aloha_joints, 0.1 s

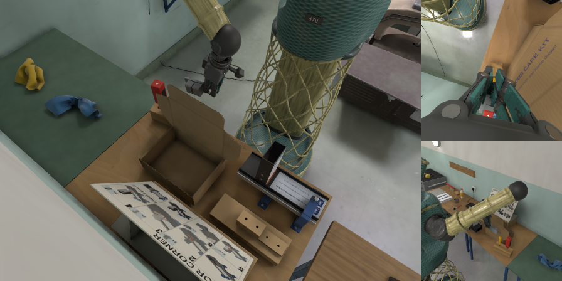R joints 130 38 37 132 -82 -64 -12, 528 -212 282, -4 -22 -97, 100 -2 -4, 9. Torso joints 826. Base. Camera 1102 125 988, -46 -27 -84, -51 86 0
[2.261, 0.659, 0.645, 2.308, -1.434, -1.126, -0.204, 0.08, 0.826, 0.000, 0.000, 0.000]

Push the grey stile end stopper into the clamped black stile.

[2.199, 0.566, 0.683, 2.336, -1.538, -1.074, -0.251, 0.00, 0.826, 0.000, 0.000, 0.001]
